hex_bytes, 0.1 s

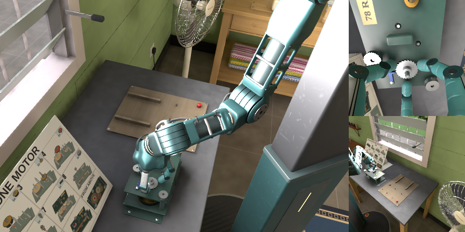R 5 797 548, 2 100 -3, 66 -3 -75, 41, tips 0 -29 153, 25 14 153, -25 14 153. Base. Camera 892, 6 70 71, 100 -9 0

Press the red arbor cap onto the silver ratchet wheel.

800800800800800800B93800800800800800800800800800800800800
